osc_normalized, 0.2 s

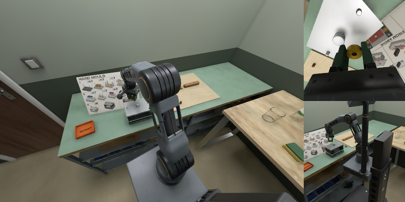R 512 14 181, 0 0 -100, 75 67 0, 31. Base. Head -28 48. Camera 9 129 696, 59 -31 -74, -47 -88 0

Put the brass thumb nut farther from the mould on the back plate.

[-0.080, 0.193, 0.013, -0.004, -0.007, 0.626, 0.59, 0.000, 0.000, 0.000, 0.000, 0.000]
